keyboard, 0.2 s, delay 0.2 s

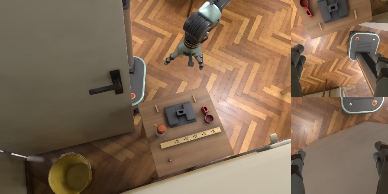R -436 956 498, 0 100 0, 100 0 -7, 126, tips 0 -75 146, 12 74 147, -12 74 147. L 182 811 483, 0 100 0, -100 0 7, 126, tips 0 75 145, 12 -74 147, -12 -74 147. Base. Camera 1141, 2 93 37, 100 -2 0

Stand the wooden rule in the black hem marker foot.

L> d6 f2 s4 j1 x21 thumb 0 -5 0 index 0 5 0 middle 0 5 0
